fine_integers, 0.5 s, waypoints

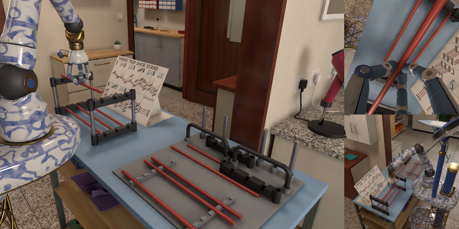R 372 290 1016, 2 4 -100, 100 2 2, 6, tips 0 -18 146, 5 5 146, -7 5 144. Base. Camera -102 -852 1366, 62 68 -40, 74 -67 2
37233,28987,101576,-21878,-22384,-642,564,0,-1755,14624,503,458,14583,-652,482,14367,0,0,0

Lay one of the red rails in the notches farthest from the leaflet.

36184,28835,101594,-21818,-21954,-1059,0,0,-62,13736,-409,-630,13881,632,-547,13378,3,8,0
